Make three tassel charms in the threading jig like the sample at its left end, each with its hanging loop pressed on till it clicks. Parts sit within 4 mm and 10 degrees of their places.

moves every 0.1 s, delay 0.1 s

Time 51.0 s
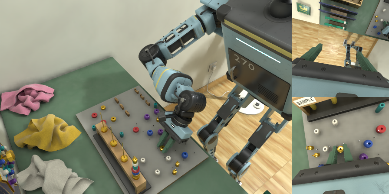C546 R518686354457585471444500583020e510647441 L600606307501600500444500583110e677554306

R499492502501500500492
R497480500
R491464494
R484456489
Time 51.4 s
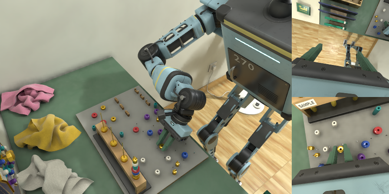C546 R517682355457586471444500583020e509645441 L600606307501600500444500583110e677554306

R476454485
R471456484
R469457483499500500500
R469458482
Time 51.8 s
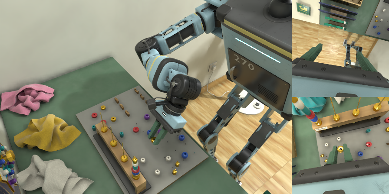C546 R508663349457586472444499583020e506635436 L600606307501600500444500583110e677554306

R469459482
R470463482
R475474485
R482487489
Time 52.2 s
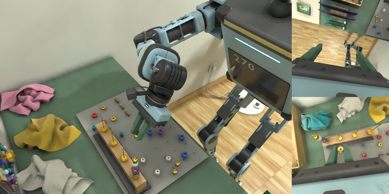C546 R494646342457586472444500583020e505623430 L600606307501600500444500583110e677554306

R490494494
R495497497
R498499498
hold
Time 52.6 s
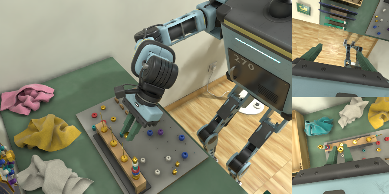C546 R489642339457586471444500583020e506619428 L600606307501600500444500583110e677554306

hold
hold
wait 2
R494501495
R489502491
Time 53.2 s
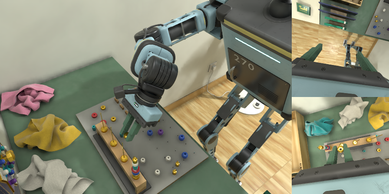C546 R489642338457586471444500583020e506619428 L600606307501600500444500583110e677554306

R490505492
R494508495499500500500
R498511498
R499515499
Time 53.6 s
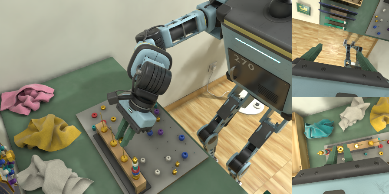C546 R485645335457586471444500583019e507619426 L600606307501600500444500583110e677554306

R500523500
R499530500
R500533500
R500533500
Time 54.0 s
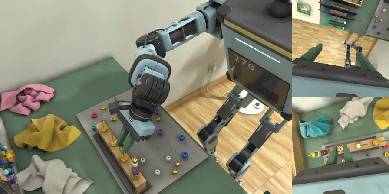C546 R485656335457586471444500583019e508624427 L600606307501600500444500583110e677554306

R500528500
R500522500500500500514
R500512501500500500512
hold
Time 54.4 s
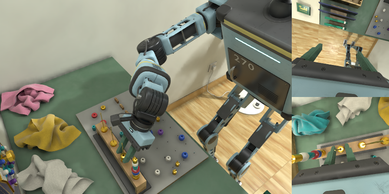C546 R485667335457586471444500583033e509630428 L600606307501600500444500583110e677554306

R500500500
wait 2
R507499505500500500504
R516499510
R527500514
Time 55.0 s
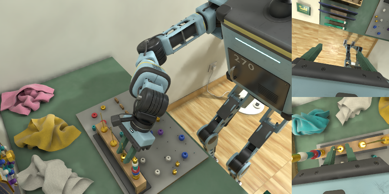C546 R486667336458586471444500583031e508631429 L600606307501600500444500583110e677554306

R536501516501500500500
R542505513
R546508509
R548509506
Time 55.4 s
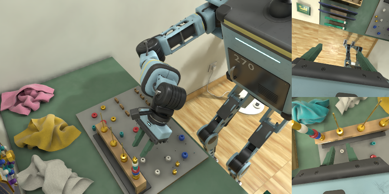C546 R500667342457586471444500583035e508635432 L600606307501600500444500583110e677554306

R548509505
R548510506
R548510506
R543510505
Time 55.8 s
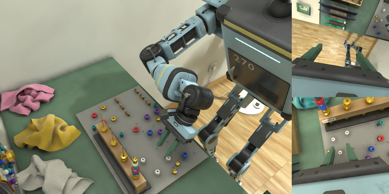C546 R521671344457586471444500583035e512640429 L600606307501600500444500583110e677554306

R537510504
R524512503
R511513502
R503510501
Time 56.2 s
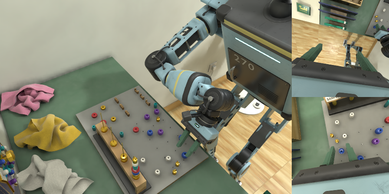C546 R536675346457586471444500583035e517645425 L600606307501600500444500583110e677554306

R501505500
hold
hold
hold
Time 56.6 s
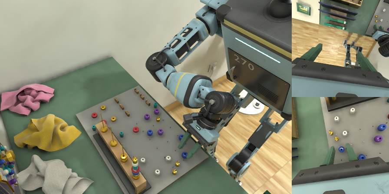C546 R537678346457586471444500583035e518646426 L600606307501600500444500583110e677554306

R500509500
R501518501
R500520501
R500515500
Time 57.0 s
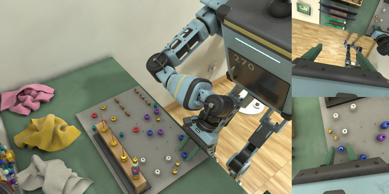C546 R537683347458586471444500583035e518648426 L600606307501600500444500583110e677554306

R500508500
R500503500
hold
R500501500501500500480
hold
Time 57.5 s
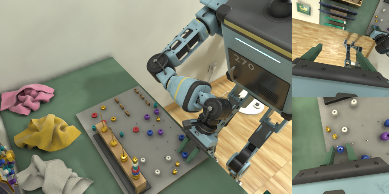C546 R537685347457586471444501583035e519649427 L600605307501600500444500583110e677554306

hold
hold
R499495501
R499485500500500500492
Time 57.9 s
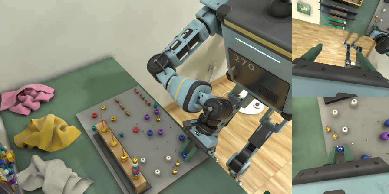C546 R538685347457586471444500583021e519649427 L600606307501600500444500583110e677554306

R493472498
R482463497
R469461496
R461463495
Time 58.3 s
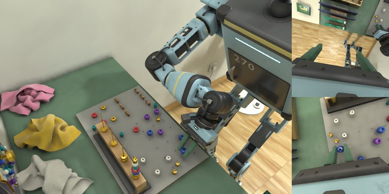C546 R534675346457586471444500583021e516644426 L600606307501600500444500583110e677554306

R457466494
R457466494
R457467494
R457466494499500500500
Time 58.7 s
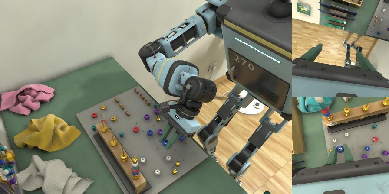C546 R516660344458586472444500583021e510634428 L600606307501600500444500583110e677554306

R457467494
R457469493
R464475491
R474484490499500501500
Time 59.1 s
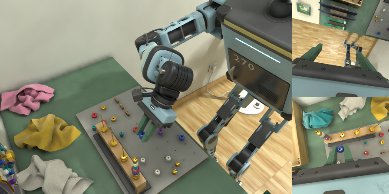C546 R496645341458586472444500583021e506622428 L600606307501600500444500583110e677554306

R485493492
R492497496
hold
R499499499
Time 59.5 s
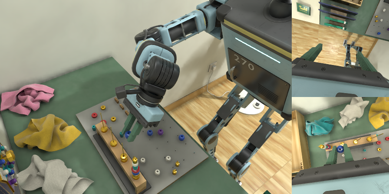C546 R490642338457586471444500583021e506620427 L600606307501600500444500583110e677554306

R499500499
hold
hold
hold
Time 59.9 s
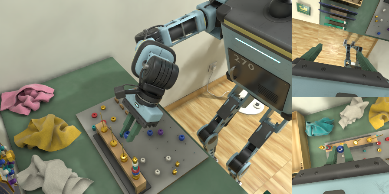C546 R489642338457586471444500583021e507620427 L600606307501600500444500583110e677554306

R493501496
R486502492
R488506492
R494510496
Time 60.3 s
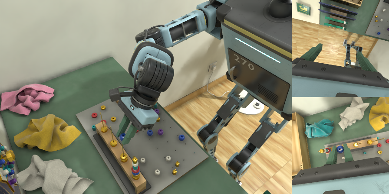C546 R486643336457586471444500583021e507619426 L600606307501600500444500583110e677554306

R498516499
R499522500
R500531500
R500536500
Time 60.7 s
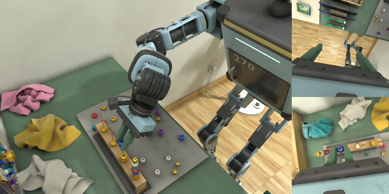C546 R485651335457586471444500583021e508622426 L600606307501600500444500583110e677554306

R500533500
R500526500500500500515
R500514500500500500512
R500505500
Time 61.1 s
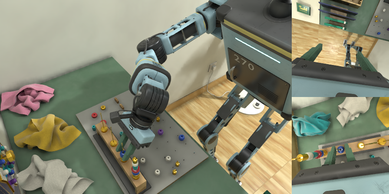C546 R485664335457586471444500583035e509629427 L600606307501600500444500583110e677554306

hold
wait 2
R508500506500500500503
R516499512
R520501522
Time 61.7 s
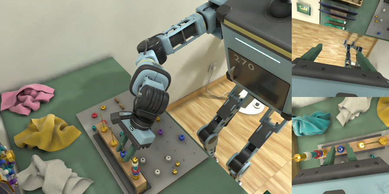C546 R486664336457586471444500583035e508630428 L600606307501600500444500583110e677554306

R519504531
R511509539
R503513545
R499515549
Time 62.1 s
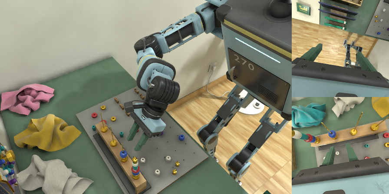C546 R494665348457585471444500583036e505635439 L600606307501600500444500583110e677554306

R498516549
R498515546
R499515540
R499516526
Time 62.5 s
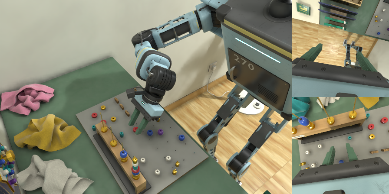C546 R493671368457585470444500583036e502640459 L600606307501600500444500583110e677554306

R499515512
R500511504
R500505502501500500500
R500502501
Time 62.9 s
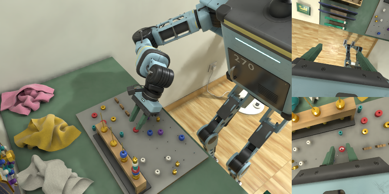C546 R493677375457585470444501583036e502642467 L600606307501600500444500583110e677554306

hold
hold
hold
R500510500
R499519499
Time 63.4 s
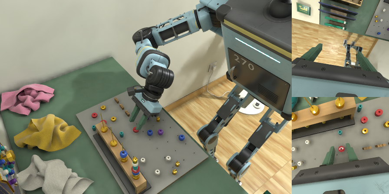C546 R493678376457586471444500583036e503642467 L600606307501600500444500583110e677554306

R499521499
R500516499
R500510500
R500503500
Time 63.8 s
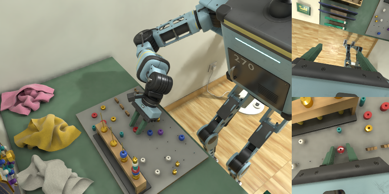C546 R493685375457586471444500583036e504645468 L600606307501600500444500583110e677554306

hold
R500502501500500500481
hold
hold
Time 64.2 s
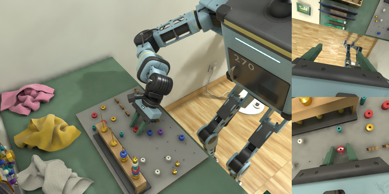C546 R493686375457585470444500583033e504645468 L600606307501600500444500583110e677554306

hold
R499500501
R499493501
R499482498501500500490
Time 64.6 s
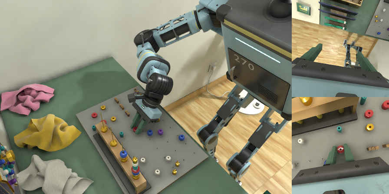C546 R493686375457586470444500583023e504645468 L600606307501600500444500583110e677554306

R500469491
R502461482
R502461473
R501464467
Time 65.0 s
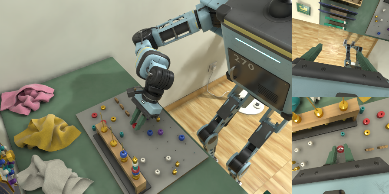C546 R493674372457586471444500583023e502641463 L600605307501600500444500583110e677554306

R501465464
R502465464499500500500
R502465464
R501466464
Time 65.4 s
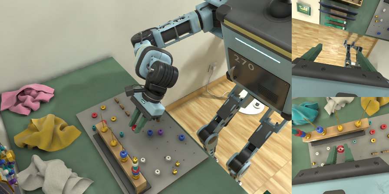C546 R493659357457586471444500583023e502633446 L600606307501600500444500583110e677554306

R499467465
R496471468
R492480477
R490489486
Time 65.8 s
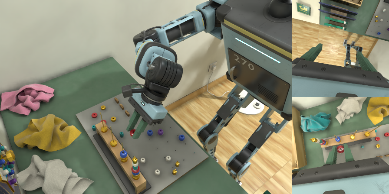C546 R493645342457586471444500583023e505623431 L600606307501600500444500583110e677554306

R492496493
R496498497
R498499499
R499500499
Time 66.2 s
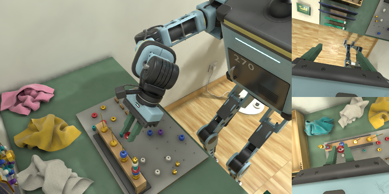C546 R490643338457586471444500583023e506620427 L600606307501600500444500583110e677554306

hold
hold
R500500500
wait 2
R493500496
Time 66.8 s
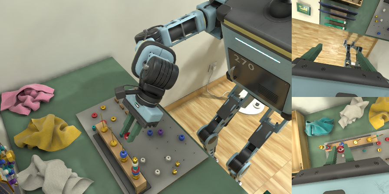C546 R490642338457586471444500583023e506620427 L600606307501600500444500583110e677554306

R487502492
R489505492
R493508495
R497511498
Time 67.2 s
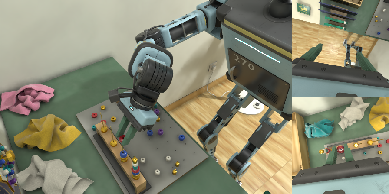C546 R486643336457586471444500583023e507619425 L600606307501600500444500583110e677554306

R499515500
R500522500
R499528500
R499528500
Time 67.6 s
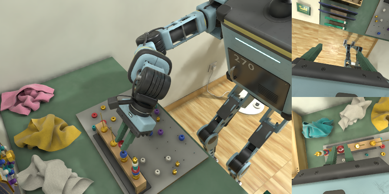C546 R485650335457586471444500583023e508623426 L600606307501600500444500583110e677554306

R500522500500500500514
R501512500500500500512
R500504500
hold
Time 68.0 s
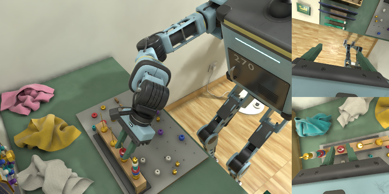C546 R485659335457586471444500583037e508628427 L600606307501600500444500583110e677554306

hold
hold
R508499505
R516499512
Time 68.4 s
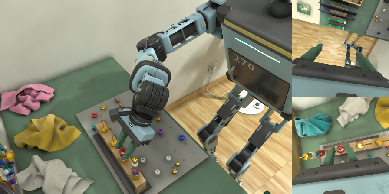C546 R486659336457586471444500583035e508628428 L600606307501600500444500583110e677554306

R517501519
R513505525500500500493
R501511531
R488518536
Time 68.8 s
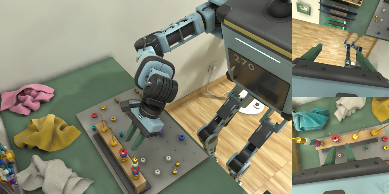C546 R492660344457585471443500583028e506631434 L600606307501600500444500583110e677554306

R480521539
R479522540
R480522539
R483521535
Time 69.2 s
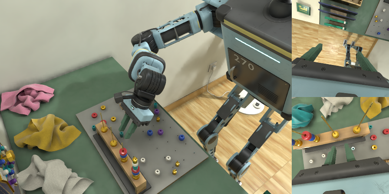C546 R484669361457585471444500583028e502636451 L600606307501600500444500583110e677554306

R489519522
R494516510
R498511503
R499506501
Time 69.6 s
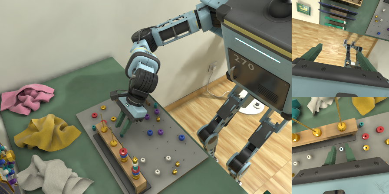C546 R479677369457586471444500583028e502639462 L600606307501600500444500583110e677554306

hold
hold
hold
R500508499
R500517499
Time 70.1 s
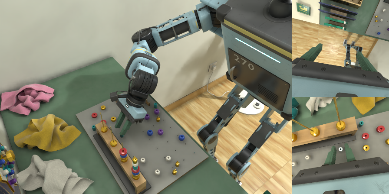C546 R479678369457586471444500583028e502640462 L600606307501600500444500583110e677554306

R501520500
R500515500
R500508500
hold
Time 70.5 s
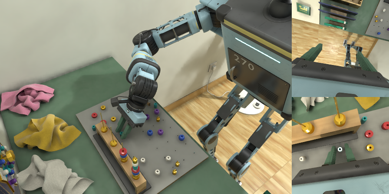C546 R479685369457586471444500583028e503643462 L600606307501600500444500583110e677554306

R500501500
R500500500500501500482
hold
R500500500500500500500
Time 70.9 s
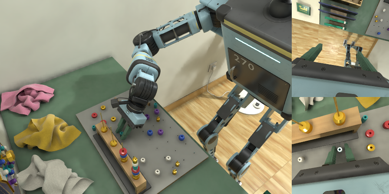C546 R479685369457586471444500583019e503643462 L600606307501600500444500583110e677554306

hold
hold
R500500500
R500500500500500500492
hold
